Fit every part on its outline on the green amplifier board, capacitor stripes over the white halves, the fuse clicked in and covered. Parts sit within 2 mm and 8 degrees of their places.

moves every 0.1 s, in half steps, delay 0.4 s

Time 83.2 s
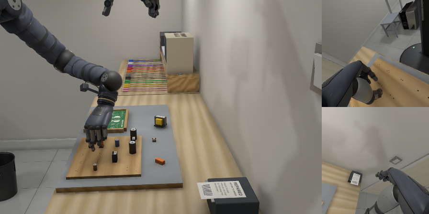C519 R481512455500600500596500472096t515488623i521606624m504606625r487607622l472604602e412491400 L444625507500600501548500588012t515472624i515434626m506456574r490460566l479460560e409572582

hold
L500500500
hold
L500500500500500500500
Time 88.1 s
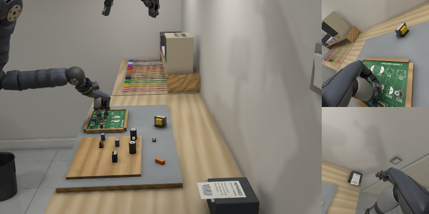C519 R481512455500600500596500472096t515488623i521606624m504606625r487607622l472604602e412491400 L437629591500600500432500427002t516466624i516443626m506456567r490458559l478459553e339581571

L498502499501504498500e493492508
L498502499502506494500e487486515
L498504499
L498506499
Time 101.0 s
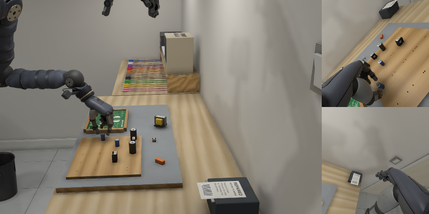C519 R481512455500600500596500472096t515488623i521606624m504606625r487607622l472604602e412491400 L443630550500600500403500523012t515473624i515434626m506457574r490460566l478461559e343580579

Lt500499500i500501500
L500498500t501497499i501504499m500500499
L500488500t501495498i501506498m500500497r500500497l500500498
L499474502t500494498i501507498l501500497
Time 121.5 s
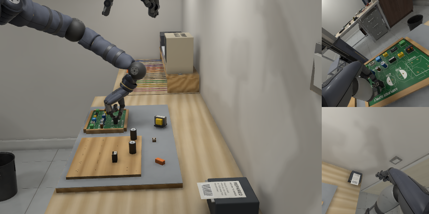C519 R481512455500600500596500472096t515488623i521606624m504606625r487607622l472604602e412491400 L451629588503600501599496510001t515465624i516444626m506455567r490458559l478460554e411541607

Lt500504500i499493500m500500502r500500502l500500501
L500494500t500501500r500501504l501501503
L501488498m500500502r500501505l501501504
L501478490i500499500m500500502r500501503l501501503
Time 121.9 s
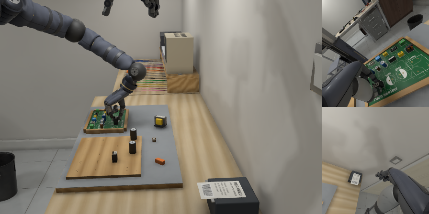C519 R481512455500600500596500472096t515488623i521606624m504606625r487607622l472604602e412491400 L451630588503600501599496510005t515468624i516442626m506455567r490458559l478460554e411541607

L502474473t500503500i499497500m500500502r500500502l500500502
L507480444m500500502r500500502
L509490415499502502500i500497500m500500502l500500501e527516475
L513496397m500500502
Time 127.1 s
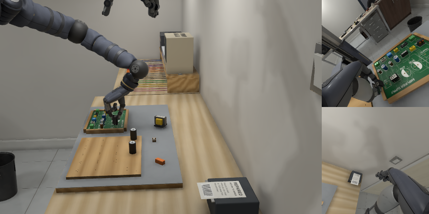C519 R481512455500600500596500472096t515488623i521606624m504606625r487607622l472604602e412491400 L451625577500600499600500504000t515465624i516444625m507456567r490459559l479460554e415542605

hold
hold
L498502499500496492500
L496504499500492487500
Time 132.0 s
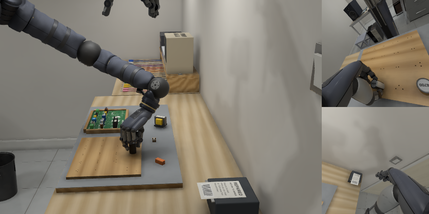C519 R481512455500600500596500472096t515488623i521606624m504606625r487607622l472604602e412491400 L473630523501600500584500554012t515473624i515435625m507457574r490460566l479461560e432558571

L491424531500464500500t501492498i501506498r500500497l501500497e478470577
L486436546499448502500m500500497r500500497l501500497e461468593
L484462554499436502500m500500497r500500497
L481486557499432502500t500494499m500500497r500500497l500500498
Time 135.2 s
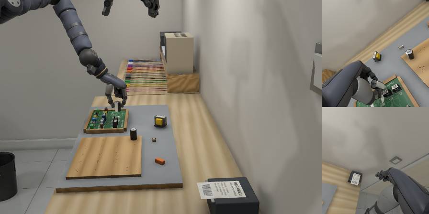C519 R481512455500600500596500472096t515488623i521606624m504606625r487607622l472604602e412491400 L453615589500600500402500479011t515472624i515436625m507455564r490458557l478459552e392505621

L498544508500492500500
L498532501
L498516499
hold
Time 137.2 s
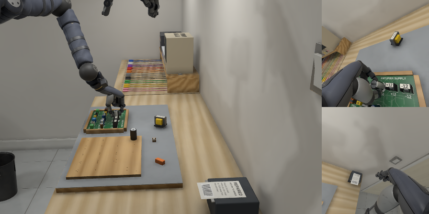C519 R481512455500600500596500472096t515488623i521606624m504606625r487607622l472604602e412491400 L450628597500600500417499444011t515472624i515436625m507455564r490458557l478459552e396517620

hold
L498502501
hold
L498504501
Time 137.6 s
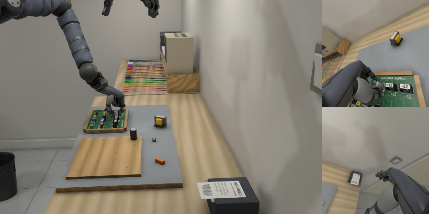C519 R481512455500600500596500472096t515488623i521606624m504606625r487607622l472604602e412491400 L450628597499600500417499444011t515472624i515436625m507455564r490458557l478459552e396517620

hold
hold
hold
hold
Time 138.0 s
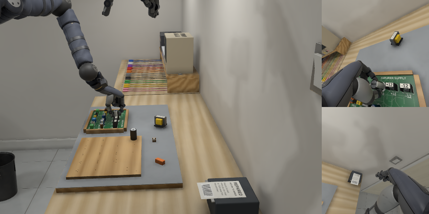C519 R481512455500600500596500472096t515488623i521606624m504606625r487607622l472604602e412491400 L450628597499600500417499444011t515472624i515436625m507455564r490458557l478459552e396517620

hold
hold
L502502499501500504500t500496499i500503499
L503504497504500507500t500500499i500501500
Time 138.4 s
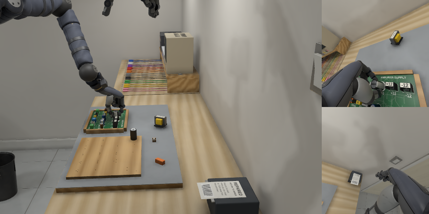C519 R481512455500600500596500472096t515488623i521606624m504606625r487607622l472604602e412491400 L450629597499600500417499444011t515472624i515436625m507455564r490458557l478459552e396517620

L503504497t500502500i500499500
L501502498t500503500i500497500
L500500500499502502500t500504500i500496500
L498498499
L499492502500500500500t500501500i500498500m500501505r500500503l501502502
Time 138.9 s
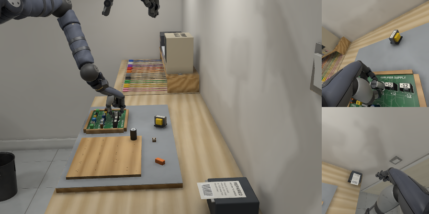C519 R481512455500600500596500472096t515488623i521606624m504606625r487607622l472604602e412491400 L450629597496600501417497444012t515473624i515435625m507455564r490458557l478459552e397518620

L500484500m499501507r500500504l501503503
L501470498i500499500m499501507r500500504l500501505
L502462492500502500500t500502500i500497500m500500502r500500503l500500504
L513470472501510498500m500500502
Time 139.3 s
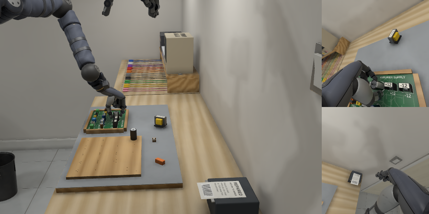C519 R481512455500600500596500472096t515488623i521606624m504606625r487607622l472604602e412491400 L450629597495600501417497445018t515477624i515432625m507456564r490458557l478459552e397518620

L524484449501518498500m500500502r500500502l501500502
L534494425499526498500
L543498407499530498500m500499502r500501501l500500502
L546500399499534498500r500501501
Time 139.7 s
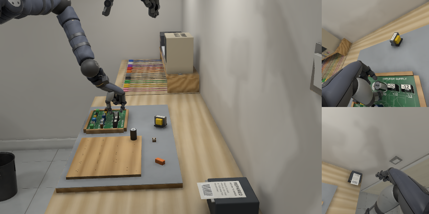C519 R481512455500600500596500472096t515488623i521606624m504606625r487607622l472604602e412491400 L451623596496600501416497446019t514477624i515429625m506457571r490458562l478461557e396514621

L546500399499534498500e533546481
L545500401499534498500r500501501
L544498405497532497500
L535500421496528499500r500501501
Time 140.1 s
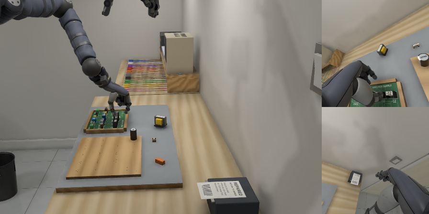C519 R481512455500600500596500472096t515488623i521606624m504606625r487607622l472604602e412491400 L460622576498600502406499467021t514478624i515428625m506456574r490459564l478461559e400523618

L527500439498522499500
L517500464501512498500
L508500481498506499500
L502500494
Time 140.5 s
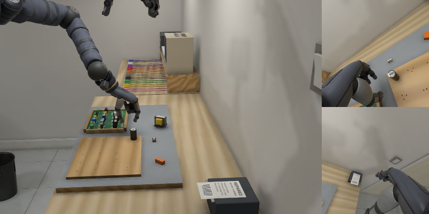C519 R481512455500600500596500472096t515488623i521606624m504606625r487607622l472604602e412491400 L468622558499600500401499487021t514478624i515428625m506456574r490459565l478461560e408532613

hold
hold
L498510499
L498520499
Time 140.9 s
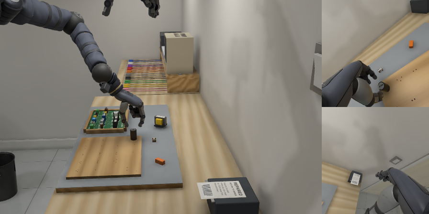C519 R481512455500600500596500472096t515488623i521606624m504606625r487607622l472604602e412491400 L472622551499600500400499496021t514478624i515428625m506456574r490460566l478461560e410534611

L498530499
L500536500501500498500t501496500i500504500
L500530500t501495500i500505500
L500518500
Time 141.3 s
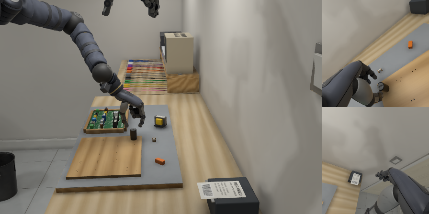C519 R481512455500600500596500472096t515488623i521606624m504606625r487607622l472604602e412491400 L472623551499600500400499496021t514478624i515428625m506456574r490460566l478461560e410536610

L500506500t500496500i500505500
L498502499t500496500i500505500
Li500505500
L500498500t500499500i500502500
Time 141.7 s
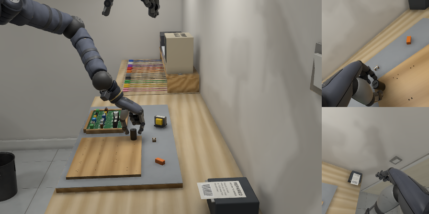C519 R481512455500600500596500472096t515488623i521606624m504606625r487607622l472604602e412491400 L472630551500600500400500496015t515474624i515432625m506456574r490460566l478461560e410539609

L500486500t500495498i501506498m500500498r500500498l501500498
L499470502t500493498i501507498m500500497r500500497
L497442510t501491498i501508498m500500497r500500497l501500497
L491424522m500500497r500500497
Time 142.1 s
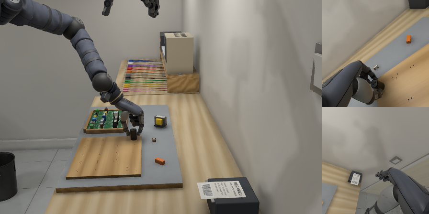C519 R481512455500600500596500472096t515488623i521606624m504606625r487607622l472604602e412491400 L472630551500600500400500496012t515472625i515435626m506456574r490460566l478461560e410539609

L480436552m500500497r500500497l501500497
L469464580t500493499m500500497r500500497
L462486597
L460496603m500500497r500499498l500499498
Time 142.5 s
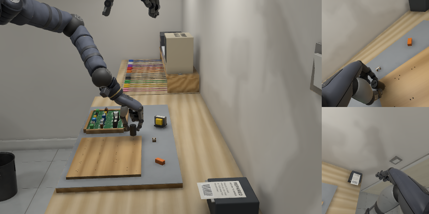C519 R481512455500600500596500472096t515488623i521606624m504606625r487607622l472604602e412491400 L471621552500600500400500496011t515472624i515436625m506456571r490460563l479461557e408532613

L460500603
L462500603
L460500603t501492498m500500498r500499499l500499499
L461500601e465454506
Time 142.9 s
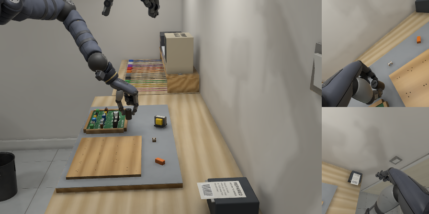C519 R481512455500600500596500472096t515488623i521606624m504606625r487607622l472604602e412491400 L464614570500600500400500496011t515472625i515436625m507456568r490460560l479461554e397516620

L466500590e467468505
L473500573r499499499e472480504
L480504550
L487510528
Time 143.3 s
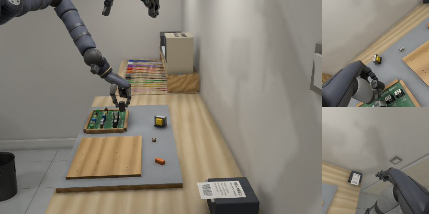C519 R481512455500600500596500472096t515488623i521606624m504606625r487607622l472604602e412491400 L456614592500600500400500496011t515472624i515436625m507456565r490459558l479459553e389503622

L495526509502500501500
L499540502
L502546501
L502544501
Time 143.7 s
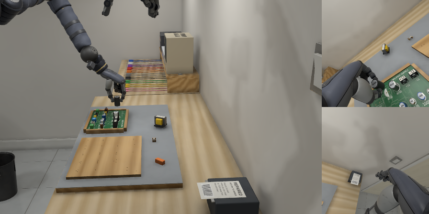C519 R481512455500600500596500472096t515488623i521606624m504606625r487607622l472604602e412491400 L450615606500600500400500496011t515471624i515436626m507456564r490458557l478459552e385501623

L500532500
L498516499
L498506499
hold
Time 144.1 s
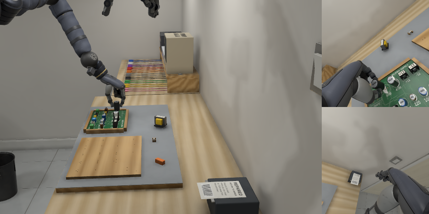C519 R481512455500600500596500472096t515488623i521606624m504606625r487607622l472604602e412491400 L450625607500600500400500496011t515471624i515436626m507456564r490458557l478459552e389508622

hold
hold
L498500499498500499500
L496502501498500501500
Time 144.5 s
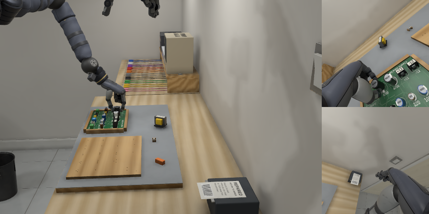C519 R481512455500600500596500472096t515488623i521606624m504606625r487607622l472604602e412491400 L450627607500600500400500496011t515471624i515436626m507456564r490458557l478459552e390509622

L498504501
L500504500
L501506498
L501506498
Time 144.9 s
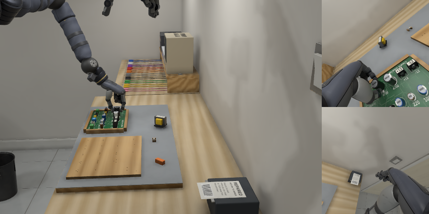C519 R481512455500600500596500472096t515488623i521606624m504606625r487607622l472604602e412491400 L450627607500600499400500496011t515471624i515436626m507456564r490458557l478459552e390509622

hold
hold
hold
L499502502498500499500t500496499i500504499
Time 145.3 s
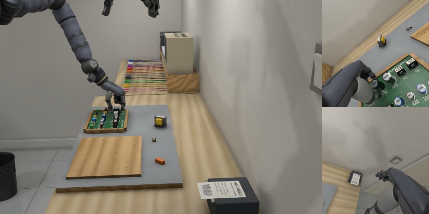C519 R481512455500600500596500472096t515488623i521606624m504606625r487607622l472604602e412491400 L450629607499600499400499496011t515471624i515436626m507456564r490458557l478459552e391510622

L499506502t499500500i500501500
Lt500501500i500498500
Lt500503500i500497500
Lt500504500i500496500
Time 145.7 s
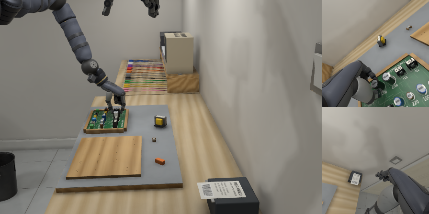C519 R481512455500600500596500472096t515488623i521606624m504606625r487607622l472604602e412491400 L450629607500600499400500496011t515472624i515436626m507456564r490458557l478459552e391511622

Li500496500
L501492498m500501504r500501504l500502502
L501480498m500500506l501502503
L501464498m500500506l501501505
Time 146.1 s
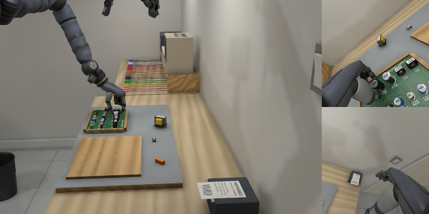C519 R481512455500600500596500472096t515488623i521606624m504606625r487607622l472604602e412491400 L450629607500600498400500496016t515475625i515432626m507456564r490458557l478459552e391511622

L504456495t500494500i500505500m500500506r500501506l501500505
L516466476i500506500l500500504
L533482454501498498500t500494500i500506500
L550494432t500498499i500503499
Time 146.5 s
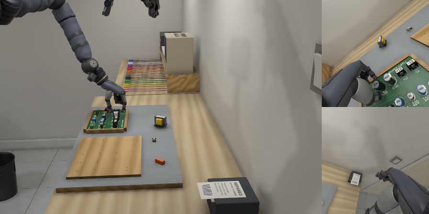C519 R481512455500600500596500472096t515488623i521606624m504606625r487607622l472604602e412491400 L450625607500600498400500496019t515477625i515430626m507456570r490459561l479461556e389508622

L561500418500498500500t501493498i501507498m500500498r500499498l501500498
L564500409t500499500i500502500m499500500r500499500l501500500
L564500409502498501500t500496499i500505499m500500499r500500499l500500499
L565498411502496501500t500496499i500505499m500500497r500500497l500500497
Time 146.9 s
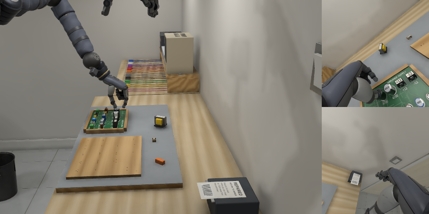C519 R481512455500600500596500472096t515488623i521606624m504606625r487607622l472604602e412491400 L458620595501600499400501495008t515470624i515437625m507457574r490460566l478461560e391508622

L565500411t500502501i500498501m500500501r500500501l500500501
L565502409500498500500t500500501i500500501m500500502r500500501l500500501
L565508411t500503501i500496501r500500502e562556456
L561518416502498499500m500500501l500500501e564554448
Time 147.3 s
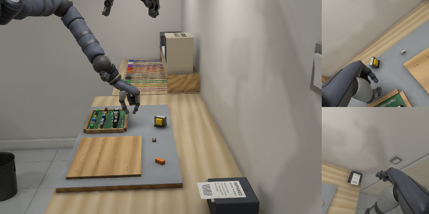C519 R481512455500600500596500472096t515488623i521606624m504606625r487607622l472604602e412491400 L471620578500600499400500493001t515465623i516442624m507457572r490460564l479461558e400520618

L554528425502498499500
L540534443i499499500
L526532464
L512522483l501500500
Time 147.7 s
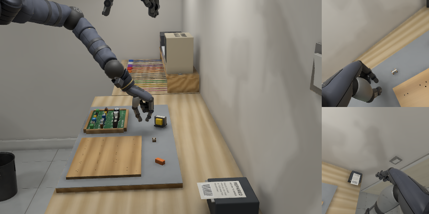C519 R481512455500600500596500472096t515488623i521606624m504606625r487607622l472604602e412491400 L485623560500600500400500492005t515468624i516439625m507457574r490460566l478461559e413532609

L504510495
L500504500
L500502500500498500500
L500500500
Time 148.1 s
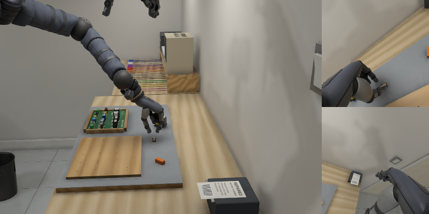C519 R481512455500600500596500472096t515488623i521606624m504606625r487607622l472604602e412491400 L491629551500600500400500492006t515468624i515438625m507457574r490460566l479461560e420540601

hold
hold
L498506499
L499514498
